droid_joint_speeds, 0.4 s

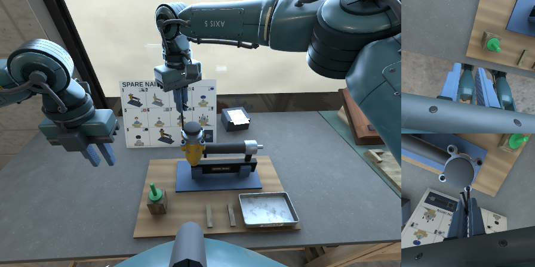R joints 112 -1 -111 57 -60 86 18, 529 29 317, -1 0 -100, -59 81 1, 4. L joints 90 55 -76 124 -83 101 -110, 367 201 290, 1 -1 -100, 0 -100 1, 24. Torso joints 457. Base. Head -3 42. Camera 112 -4 591, 74 -4 -67, -5 -100 0

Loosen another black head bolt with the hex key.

[0.11, -0.05, -0.22, 0.02, 0.22, -0.13, 1.98, 1.00, 0.00, 0.00, 0.00, 0.00, 0.00, 0.00, 0.00, 0.78, 0.002, 0.000, 0.000, 0.000, 0.00, 0.00]
